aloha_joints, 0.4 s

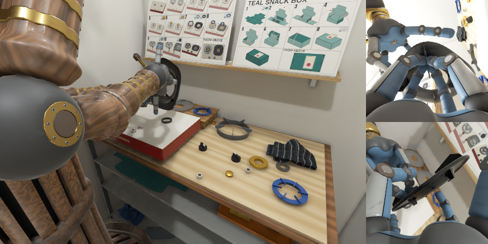R joints -6 -49 13 137 52 -22 52, 449 -251 1132, 93 21 -30, 19 -98 -11, 70, tips 0 -45 179, 146 0 158, 0 45 179, -145 0 158. L joints -16 10 -9 70 97 -90 -79, 438 -225 1067, -40 -91 9, -37 7 -93, 0, tips 0 10 177, 10 -2 178, -1 -10 177, -10 2 178. Torso joints 615. Base. Camera -374 -473 1362, 88 11 -47, 12 -99 -1
[-0.287, 0.170, -0.159, 1.218, 1.693, -1.565, -1.387, 0.00, 0.000, 0.010, 0.177, 0.010, -0.002, 0.178, -0.001, -0.010, 0.177, -0.010, 0.002, 0.178, -0.106, -0.848, 0.227, 2.386, 0.912, -0.390, 0.902, 0.36, 0.000, -0.045, 0.179, 0.146, 0.000, 0.158, 0.000, 0.045, 0.179, -0.145, 0.000, 0.158, 0.615, 0.000, 0.000, 0.000]

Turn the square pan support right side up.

[-0.279, 0.205, -0.154, 1.161, 1.696, -1.584, -1.416, 0.00, 0.000, -0.026, 0.146, -0.038, 0.008, 0.130, 0.001, 0.037, 0.132, 0.038, -0.009, 0.131, -0.093, -0.880, 0.200, 2.408, 0.903, -0.376, 0.895, 0.36, 0.000, -0.045, 0.179, 0.146, 0.000, 0.158, 0.000, 0.046, 0.178, -0.146, 0.000, 0.158, 0.615, 0.000, 0.000, 0.000]
